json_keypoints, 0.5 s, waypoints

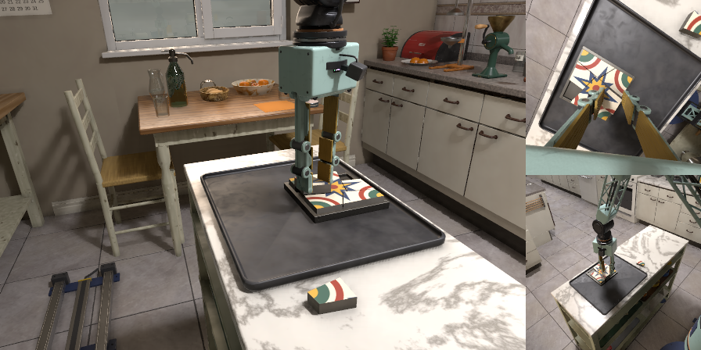R 723 68 71, -1 0 -100, -93 -38 1, 45. Camera 435 -531 365, 27 88 -40, 95 -31 -4
{"arm": {"points": [723.5, 67.8, 191.1, 752.9, 80.0, 70.9, 692.4, 55.2, 71.3]}}

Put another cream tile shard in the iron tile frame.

{"arm": {"points": [724.7, 65.2, 181.1, 752.0, 76.6, 60.9, 695.9, 53.7, 61.3]}}
